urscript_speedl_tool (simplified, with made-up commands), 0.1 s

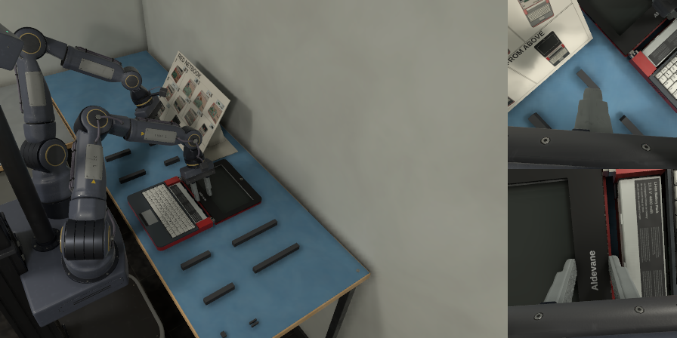R -126 1134 1066, 20 94 -28, -82 0 -57, 38. L -289 1003 1256, 39 91 -10, -23 -1 -97, 0. Base. Camera 1160, 3 68 73, 100 -5 0

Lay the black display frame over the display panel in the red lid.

right: speedl(in_tool([0.000, 0.000, 0.000, -0.02, 0.01, -0.01]), a=5)
right: rq_move(131)
left: speedl(in_tool([0.000, 0.000, 0.000, 0.00, 0.00, 0.00]), a=5)
left: rq_move(255)
set_base([0.000, 0.000, 0.00])
